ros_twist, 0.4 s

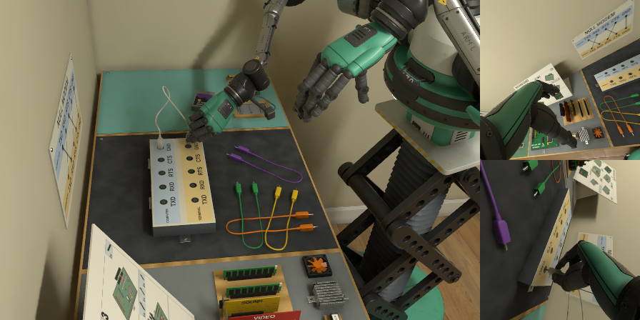R 539 -228 891, 64 -41 -65, 52 85 -2, 1, tips 16 35 124, 16 56 126, 7 45 63, -10 43 55, -22 42 50. L 429 169 1215, 0 0 -100, -100 0 0, 96, tips 15 12 123, 21 -106 124, 4 -106 125, -13 -107 122, -28 -104 102. Base. Camera 842 733 1629, -33 -71 -63, -93 37 7

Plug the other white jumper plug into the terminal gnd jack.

right_twist: {linear: {x: -0.002, y: -0.014, z: -0.037}, angular: {x: 0.00, y: 0.00, z: 0.00}}
right_gripper: {position: 0.000}
right_thumb: {thumb_x: 0.006, thumb_y: 0.043, thumb_z: -0.030}
right_index: {index_x: 0.011, index_y: -0.043, index_z: -0.034}
right_middle: {middle_x: 0.000, middle_y: 0.000, middle_z: 0.000}
right_ring: {ring_x: 0.001, ring_y: -0.001, ring_z: 0.004}
right_little: {little_x: 0.000, little_y: 0.000, little_z: 0.000}
left_twist: {linear: {x: 0.000, y: 0.000, z: 0.000}, angular: {x: 0.00, y: 0.00, z: 0.00}}
left_gripper: {position: 0.096}
left_thumb: {thumb_x: 0.000, thumb_y: 0.000, thumb_z: 0.000}
left_index: {index_x: 0.000, index_y: 0.000, index_z: 0.000}
left_middle: {middle_x: 0.000, middle_y: 0.000, middle_z: 0.000}
left_ring: {ring_x: 0.000, ring_y: 0.000, ring_z: 0.000}
left_little: {little_x: 0.000, little_y: 0.000, little_z: 0.000}
cmd_vel: {linear: {x: 0.000, y: 0.000}, angular: {z: 0.000}}
